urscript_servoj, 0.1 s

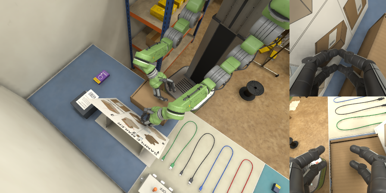R joints -11 22 43 49 103 -141 80, 548 77 944, -20 68 -71, 98 14 -14, 50, tips 18 -33 147, 18 33 146, -18 33 146, -18 -33 147. L joints 0 30 40 34 55 -100 71, 725 90 878, 33 -41 -85, -79 -62 0, 0, tips 19 7 145, 18 -6 146, -18 -7 146, -18 6 146. Torso joints 642. Base. Camera 909 271 1763, -28 -30 -91, -76 65 2
servoj([-0.1993, 0.3822, 0.7546, 0.8479, 1.8036, -2.4649, 1.3982]) # right
rq_move(154) # right
set_thumb([0.018, -0.033, 0.147]) # right
set_index([0.018, 0.033, 0.146]) # right
set_middle([-0.018, 0.033, 0.146]) # right
set_ring([-0.018, -0.033, 0.147]) # right
servoj([-0.0074, 0.5214, 0.6924, 0.5950, 0.9627, -1.7396, 1.2343]) # left
rq_move(255) # left
set_thumb([0.019, 0.007, 0.145]) # left
set_index([0.018, -0.006, 0.146]) # left
set_middle([-0.018, -0.007, 0.146]) # left
set_ring([-0.018, 0.006, 0.146]) # left
set_torso([0.642])
set_base([0.000, 0.000, 0.0000])

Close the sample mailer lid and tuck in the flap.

servoj([-0.1959, 0.3850, 0.7548, 0.8432, 1.8070, -2.4685, 1.3972]) # right
rq_move(159) # right
set_thumb([0.018, -0.030, 0.147]) # right
set_index([0.018, 0.031, 0.146]) # right
set_middle([-0.018, 0.030, 0.146]) # right
set_ring([-0.018, -0.030, 0.147]) # right
servoj([-0.0068, 0.5205, 0.6968, 0.5960, 0.9640, -1.7426, 1.2365]) # left
set_thumb([0.019, 0.004, 0.144]) # left
set_index([0.018, -0.001, 0.145]) # left
set_middle([-0.018, -0.003, 0.145]) # left
set_ring([-0.018, 0.004, 0.145]) # left
